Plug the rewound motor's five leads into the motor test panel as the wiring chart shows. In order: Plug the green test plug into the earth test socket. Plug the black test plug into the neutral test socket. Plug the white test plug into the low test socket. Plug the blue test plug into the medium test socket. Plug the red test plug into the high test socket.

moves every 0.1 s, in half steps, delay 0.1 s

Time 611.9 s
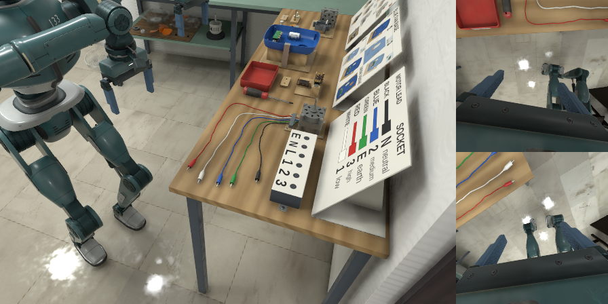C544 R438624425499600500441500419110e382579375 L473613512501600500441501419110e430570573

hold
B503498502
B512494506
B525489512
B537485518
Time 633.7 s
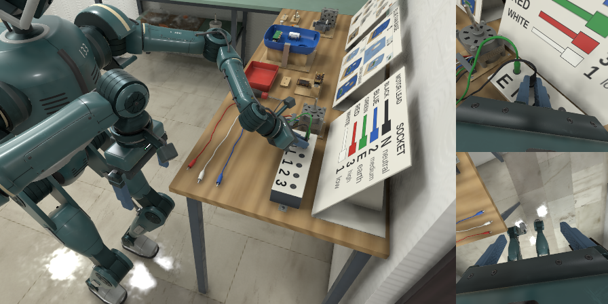C544 R460624354500600500457500409110e406583303 L562664428579558518523500403012e493615486

L502502501e503490497
L502496501
hold
hold
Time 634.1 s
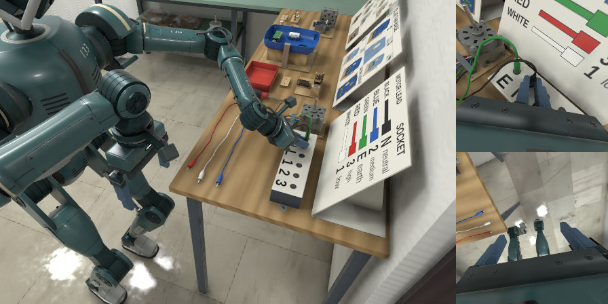C544 R460624354499600500457500410110e406583303 L562664428578560518523500403012e493614486

L499496502500498500500
hold
hold
L499496502500500500517
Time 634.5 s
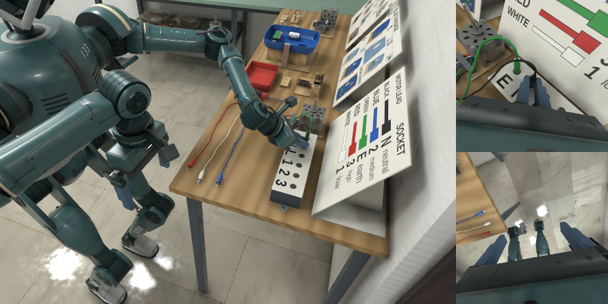C544 R461624353499600500457500410110e406583303 L562664428577561518523500403012e493613486

hold
L496498499
hold
L493496496
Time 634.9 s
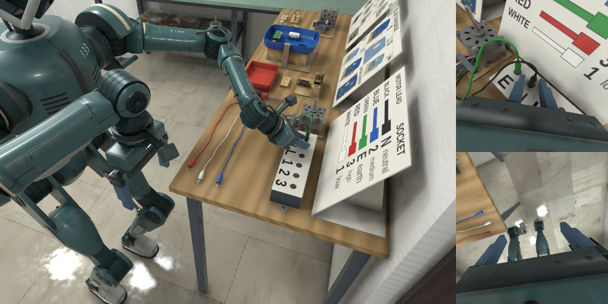C544 R460624354500600500457500409110e406583304 L562663429577561518523500403029e493613487

L484492497499498502500
L471484494495496506500
L458480490488492514500
L440480487479486521500
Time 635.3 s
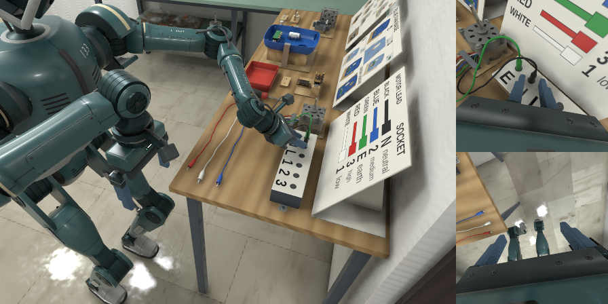C544 R460624354499600500457500409110e406583303 L558661428576562518524499403029e493613487

L427482484472480529500
L418488482467476535500
L415494479464476538500e497500513
L412498479464476538500e496500517
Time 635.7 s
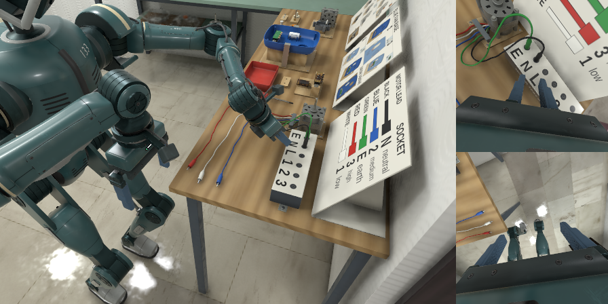C544 R460624354499600500457500410110e406583303 L543657424559579513539486409029e493612490

L412502479464474538500
L413506478463474539500
L413508478463474539500
L413512478463474539500
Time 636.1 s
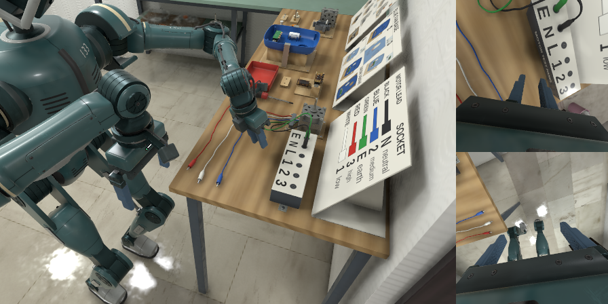C544 R460624354500600500457500410110e406583303 L524657420534594497560476424029e491614494

L415514476463476539500
L416516475463476539500e480522538
L418520476463476539500
L419524477464474538500
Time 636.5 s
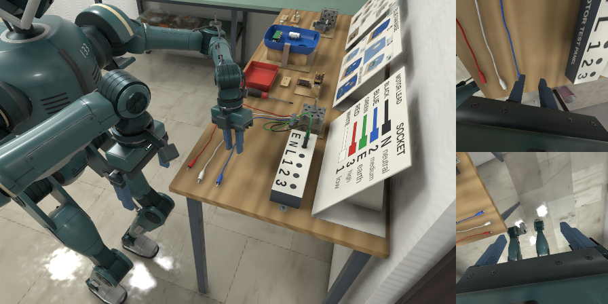C544 R460624354499600500457500410110e406583303 L505660414508596474579478443029e487619502

L422526477464474538500
L433530479464476538500
L448532484466478534500
L465532488472484526500
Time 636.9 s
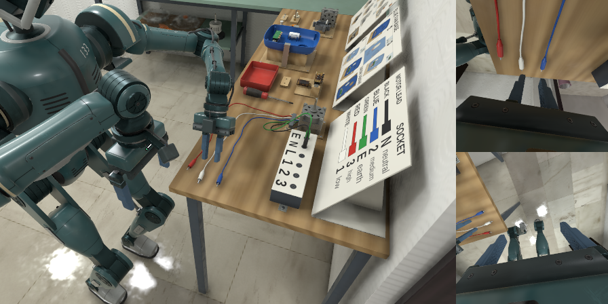C544 R460624354500600500457500410110e406583303 L489666409489585449593491464029e481626511

L482526493481488518500
L495516496491492511500
hold
hold
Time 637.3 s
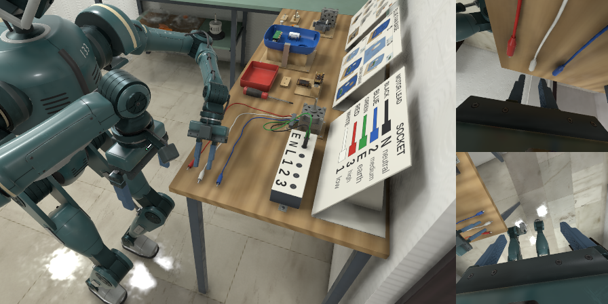C544 R460624354500600500457500410110e406583303 L484672408483574435597500475029e475629516

L496518499
L493534499
L494536498
L498530499
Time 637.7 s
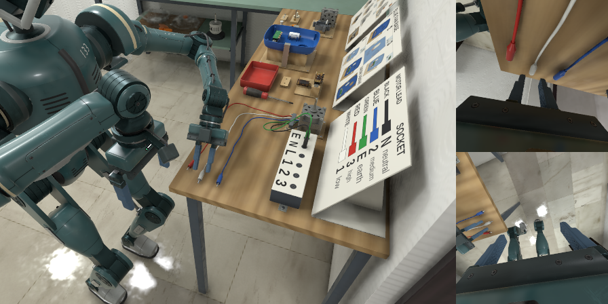C544 R460624354500600500457500410110e406583303 L483675407483574435597500475029e475631516

L500522500
L500512500
L500506500
hold
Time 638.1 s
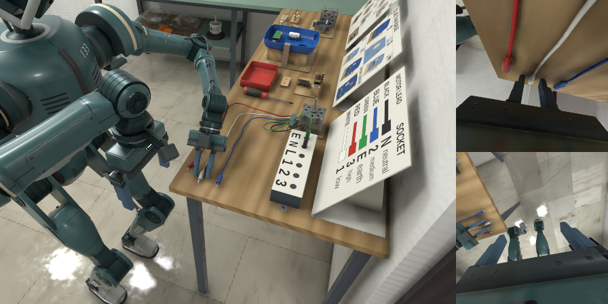C544 R460624354500600500457500410110e406583303 L483680407483574435597500475029e474633515

hold
L500502500500500500472
hold
hold
L497502500
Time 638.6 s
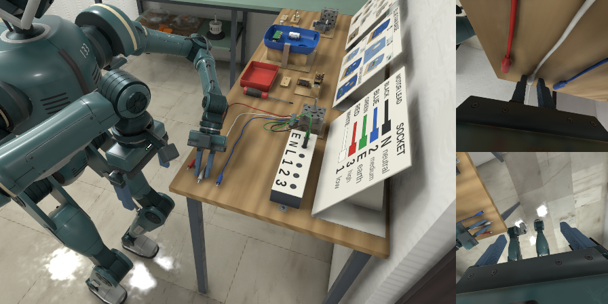C544 R460624354499600500457500409110e406583303 L483680407483574435597499475017e474633515

hold
hold
L500496500504500498500
L502482501508504494500
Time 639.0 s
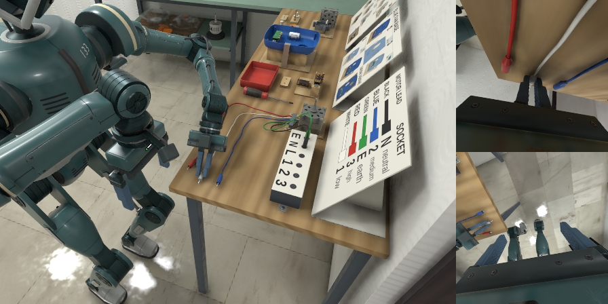C544 R460624354499600500457500410110e406583303 L483680407483574435597499475012e474633516

L511466502512510486500
L526454501521516479500
L541450501528522471500e544468456
L560450501532524467500
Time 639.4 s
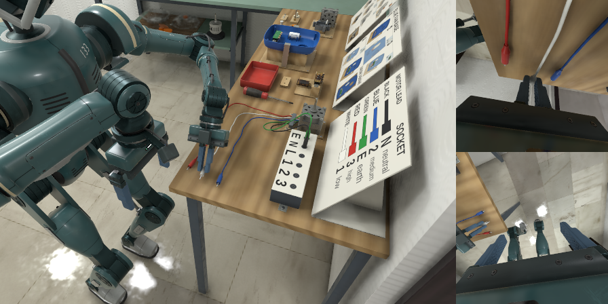C544 R460624354499600500457500410110e406583303 L485674408487582444594493468012e478630512

L572454502536526465500
L578462502537526463500
L582468500536526462500
L585472500534526464500
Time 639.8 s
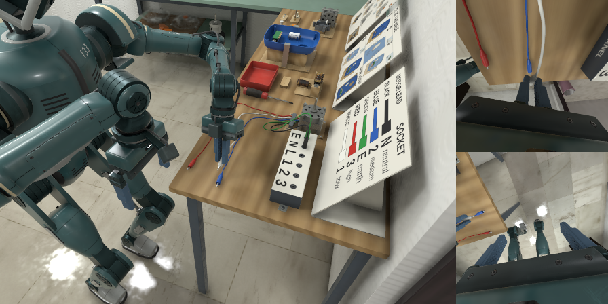C544 R460624354499600500457500410110e406583304 L500664408502595468583481447012e488622499

L589474501537526463500
L591478499537526463500
L591482499536526462500e515464449
L591486499534528464500e511466454
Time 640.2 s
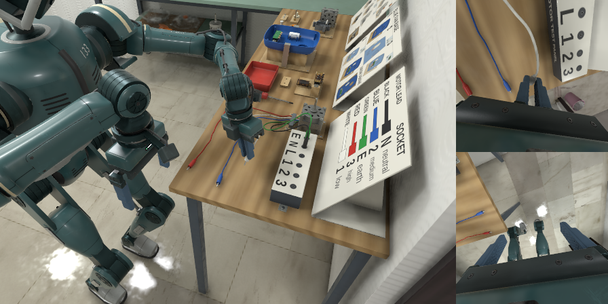C544 R460624354500600500457500410110e406583304 L520658408524597493564478426012e493615485

L592488501534528464500e507476458
L594492499534526461500e504482461
L588496499533526462500e503486466
L578500502533526465500e501492474
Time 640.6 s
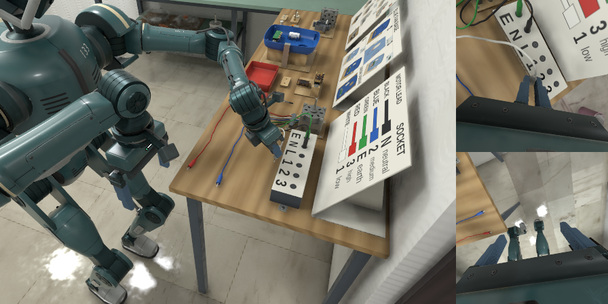C544 R460624354500600500457500409110e406583303 L540655408550586510542486411012e495609475

L564504503529522470500e500498479
L546508502521518476500
L526510501513512485500
hold
